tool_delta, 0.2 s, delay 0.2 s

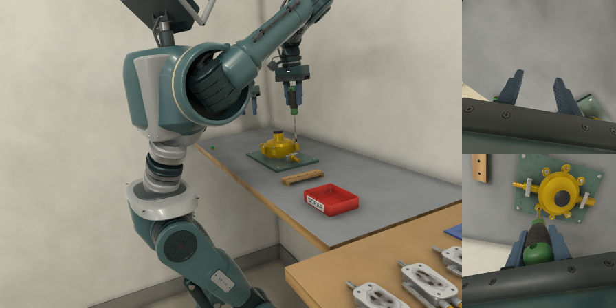R 203 167 1111, 1 100 1, -73 0 69, 33. L 56 245 1455, 0 100 0, 84 0 -54, 50. Base. Camera 380, -3 29 96, 99 11 0

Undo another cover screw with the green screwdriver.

R500501503497501388467 L500500500 B500500500
